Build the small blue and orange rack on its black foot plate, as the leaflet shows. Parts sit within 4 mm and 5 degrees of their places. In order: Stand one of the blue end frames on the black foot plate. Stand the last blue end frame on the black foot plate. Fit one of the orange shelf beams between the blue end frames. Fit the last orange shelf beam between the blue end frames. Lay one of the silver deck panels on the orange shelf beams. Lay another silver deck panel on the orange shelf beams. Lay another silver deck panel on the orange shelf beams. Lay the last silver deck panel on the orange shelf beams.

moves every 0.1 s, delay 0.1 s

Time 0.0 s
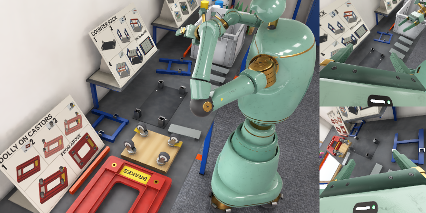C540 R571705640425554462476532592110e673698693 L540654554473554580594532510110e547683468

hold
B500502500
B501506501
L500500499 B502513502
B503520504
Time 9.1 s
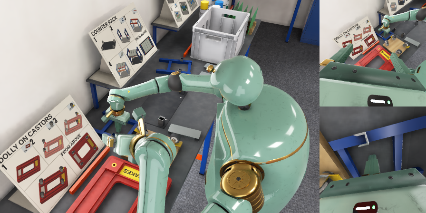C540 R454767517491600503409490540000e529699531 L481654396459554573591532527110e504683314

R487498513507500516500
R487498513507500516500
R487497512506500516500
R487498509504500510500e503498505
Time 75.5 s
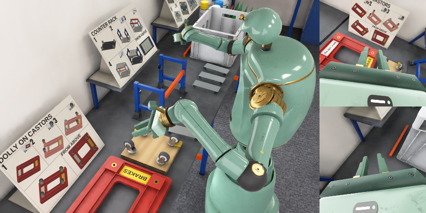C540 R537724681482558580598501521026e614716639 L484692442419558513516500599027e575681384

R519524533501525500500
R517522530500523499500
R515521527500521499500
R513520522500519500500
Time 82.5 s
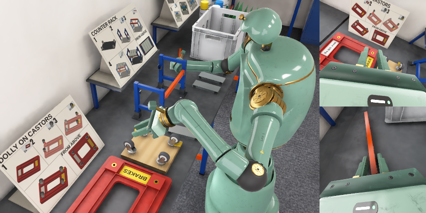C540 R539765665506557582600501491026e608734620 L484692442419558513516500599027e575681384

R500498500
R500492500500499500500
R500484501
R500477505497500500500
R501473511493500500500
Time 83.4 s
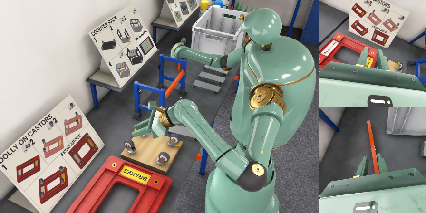C540 R540748674505571570600501492026e605728627 L484692442419558513516500599027e575681384

R503477529486500501500
R502486525488500501500
R502501519492500500500
R501513513495500500500
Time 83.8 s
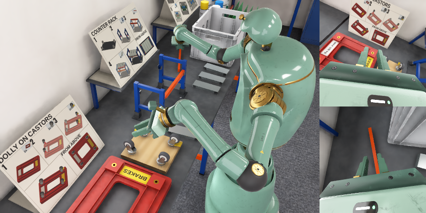C540 R541741686504583556600500492026e601721632 L484692442419558513516500599027e575681384

R501517508
R501514505
R501509502
R500504500
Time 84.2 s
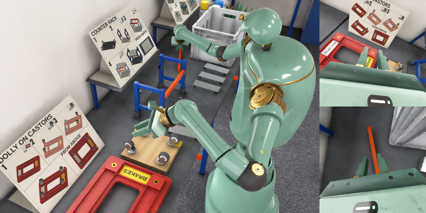C540 R541747689504585553600500492026e603720633 L484692442419558513516500599027e575681384

R500501500
hold
R501500500
hold
R501502500
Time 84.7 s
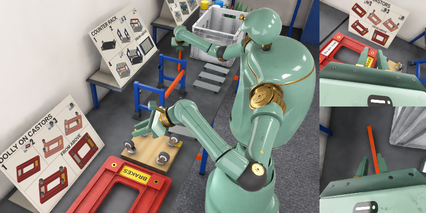C540 R541748689504585553600500492026e603720633 L484692442419558513516500599027e575681384

R501509501500500501500
R501517502
R501522502
R501522502
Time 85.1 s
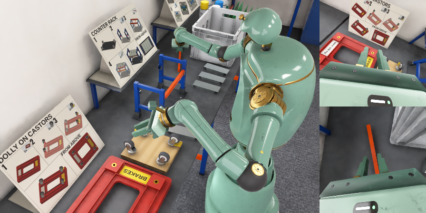C540 R541753690504585553600501492026e604721633 L484692442419558513516500599027e575681384

R501519502500500501500
R501517502
R501514502
R500512501
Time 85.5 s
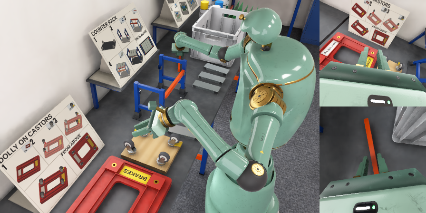C540 R541761691503585553600501492026e605722633 L484692442419558513516500599027e575681384

R500509500
R500506500
hold
hold
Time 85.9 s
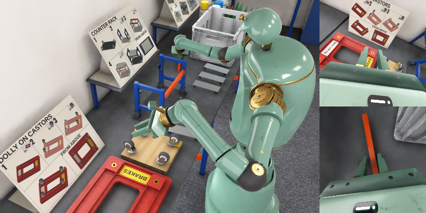C540 R541765691503585553600501492026e605722632 L484692442419558513516500599027e575681384

R500500500500500500473
hold
hold
hold
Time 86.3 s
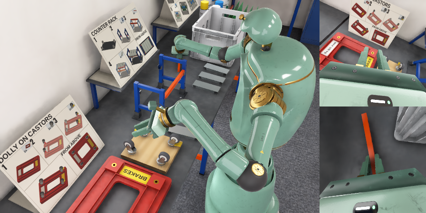C540 R541765691503585553600501492013e605722632 L484692442419558513516500599027e575681384

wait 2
R501494500
R501486500
R500478500
R500473500
R500471500
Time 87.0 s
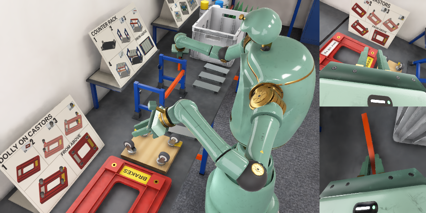C540 R541759691503585553600501492013e605721633 L484692442419558513516500599027e575681384

R501470500
R500473500
R500476500
R500481500
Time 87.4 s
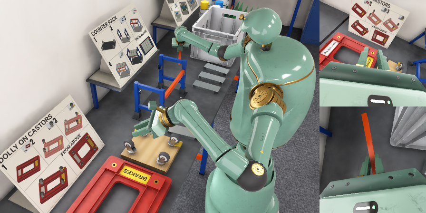C540 R541747691503585553600501492013e603719634 L484692442419558513516500599027e575681384

R501485500
R501491500
hold
hold
